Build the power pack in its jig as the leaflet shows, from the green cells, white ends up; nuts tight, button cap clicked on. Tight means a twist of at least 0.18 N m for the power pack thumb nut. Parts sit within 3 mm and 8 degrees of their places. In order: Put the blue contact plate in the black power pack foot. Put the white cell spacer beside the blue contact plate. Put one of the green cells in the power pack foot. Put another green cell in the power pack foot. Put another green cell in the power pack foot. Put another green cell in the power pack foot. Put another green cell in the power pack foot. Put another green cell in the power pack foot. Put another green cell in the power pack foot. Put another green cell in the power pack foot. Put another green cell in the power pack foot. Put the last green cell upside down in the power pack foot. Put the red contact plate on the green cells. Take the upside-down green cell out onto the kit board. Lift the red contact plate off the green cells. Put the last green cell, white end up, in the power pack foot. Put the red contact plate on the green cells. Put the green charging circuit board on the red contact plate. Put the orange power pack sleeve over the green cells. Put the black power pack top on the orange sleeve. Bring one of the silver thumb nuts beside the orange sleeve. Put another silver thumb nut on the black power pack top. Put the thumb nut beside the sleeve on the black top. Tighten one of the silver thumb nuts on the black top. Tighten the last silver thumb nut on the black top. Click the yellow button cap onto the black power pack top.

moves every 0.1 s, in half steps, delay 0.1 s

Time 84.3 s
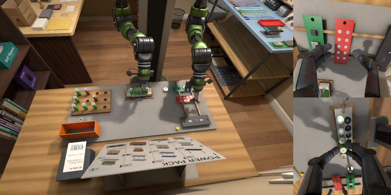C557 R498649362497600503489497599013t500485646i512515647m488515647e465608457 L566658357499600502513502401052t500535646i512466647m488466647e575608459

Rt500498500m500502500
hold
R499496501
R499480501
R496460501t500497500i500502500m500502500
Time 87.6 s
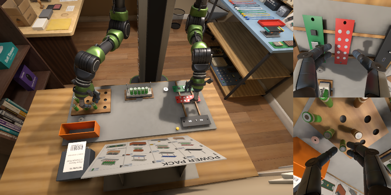C557 R432653337500600500553500585022t500480646i512519647m488519646e463607435 L566658357499600502513502401052t500535646i512466647m488466647e575608459

hold
Rt500506499i500494499m500497500
Rm500496500
Rt500506500i500494500
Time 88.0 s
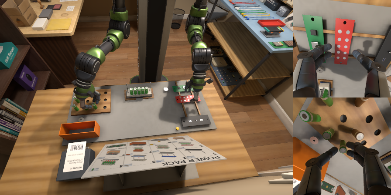C557 R432654337500600500552500585018t500482646i512517647m488517646e463607435 L566658357499600502513502401052t500535646i512466647m488466647e575608459

Rt500505500i500495500m500496500
Rt500504500i500496500m500496500
Rt500499500i500499500m500499501
Rt500504498i500497498m500498499
Rt500507497i500495498m500497498
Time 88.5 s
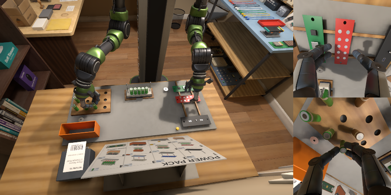C557 R432654337500600500552500585010t500486646i512513647m488514647e463607435 L566658357499600502513502401052t500535646i512466647m488466647e575608459

R500496503
R500478503m500496499
R500454503m500496499
R501416501t500505498
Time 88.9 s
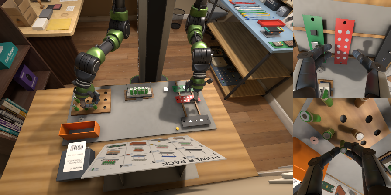C557 R432653337500600500552500585009t500487645i512513647m488514646e463607435 L566658357499600502513502401052t500535646i512466647m488466647e575608459

R503386503
R510368507
R523368517499498501500
R552394535497494503500
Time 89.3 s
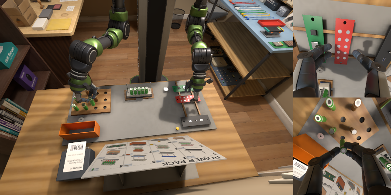C557 R432638337500600500552500585009t500487645i512513647m488514647e462606433 L566658357499600502513502401052t500535646i512466647m488466647e575608459

R582426556494488506500
R606462572493486507500
R618482580492484509500
R622494582492484509500
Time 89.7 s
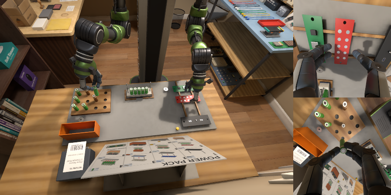C557 R443624344497600496548505588009t500487645i512513647m488514647e465607438 L565658357499600502513502401052t500535646i512466647m488466647e575608459

R622498582492484509500
R620500580492484509500
R620500580492484509500
R619504582493484507500
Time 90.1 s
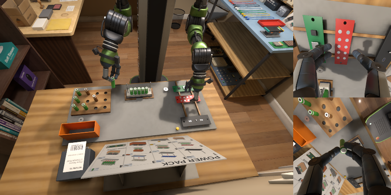C557 R460623355493599491540511591009t500487645i512513647m488514647e467608455 L566658357499600502513502401052t500535646i512466647m488466647e575608459

R613512576493484507500
R585544559
R554576537496492501500
R523600517
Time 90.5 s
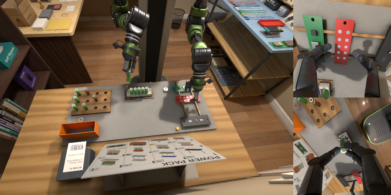C557 R481625369488598485530518594009t500487645i512513647m488514647e460607466 L566658357499600502513502401052t500535646i512466647m488466647e575608459

R506602503
R494584492
R489560486
R489534489500500500500
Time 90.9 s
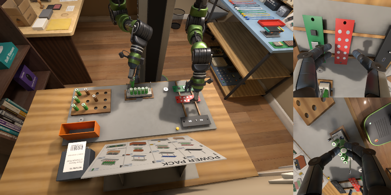C557 R483641370488598485529518594009t500487645i512513647m488514647e457606471 L566658357499600502513502401052t500535646i512466647m488466647e575608459

R494518494
Rt500504499i500495498m500495498
hold
hold
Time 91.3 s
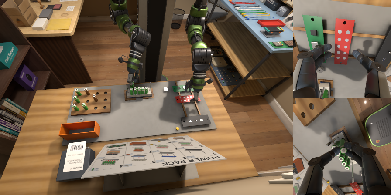C557 R482645369488598485529518594009t500487645i512513647m488514646e458606471 L566658357499600502513502401052t500535646i512466647m488466647e575608459

hold
R497504497504500499500
R496506493508502497500
R496508493508502497500
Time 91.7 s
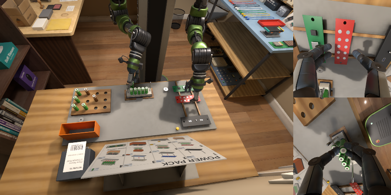C557 R482646369488598485529518594009t500487646i512512646m488514646e458606471 L566658357499600502513502401052t500535646i512466647m488466647e575608459

R497506497
R500504503
R503502506
R506502508
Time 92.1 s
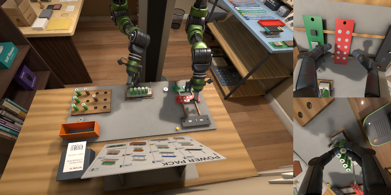C557 R481647368490599489530514594009t500487646i512512646m488514646e459607469 L566658357499600502513502401052t500535646i512466647m488466647e575608459

R504502507501500499500
R500502503506500497500
R496504496511500491500
R489506489517500486500
